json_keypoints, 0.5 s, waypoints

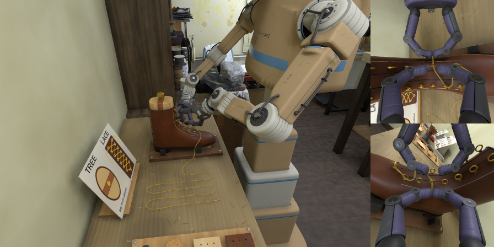R 418 -39 131, 21 95 -24, 74 1 68, 0, tips 0 -8 130, 0 7 131. L 404 -20 147, 59 -48 -65, -74 -2 -67, 16, tips 0 17 130, 0 -16 131. Base. Camera 447 828 642, -4 -86 -51, -100 8 -5
{"right": {"points": [393.3, -152.5, 159.8, 411.0, -39.0, 123.8, 425.7, -38.8, 137.4], "thumb": [0.0, -7.6, 130.5], "index": [0.0, 6.6, 131.2]}, "left": {"points": [333.0, 37.8, 225.1, 390.8, -20.1, 135.5, 417.3, -19.5, 159.3], "thumb": [0.0, 16.5, 130.0], "index": [0.0, -15.7, 130.5]}, "base": [0.0, 0.0, 0.000]}

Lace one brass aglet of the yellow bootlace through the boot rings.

{"right": {"points": [357.4, -193.9, 195.2, 410.6, -102.3, 137.9, 420.7, -99.7, 154.9], "thumb": [0.0, -1.1, 126.0], "index": [0.0, -3.4, 124.7]}, "left": {"points": [328.0, 16.6, 229.7, 375.2, -70.1, 159.2, 401.3, -68.2, 183.3], "thumb": [0.0, 16.8, 130.8], "index": [0.0, -15.5, 130.6]}, "base": [0.0, -0.1, 0.000]}
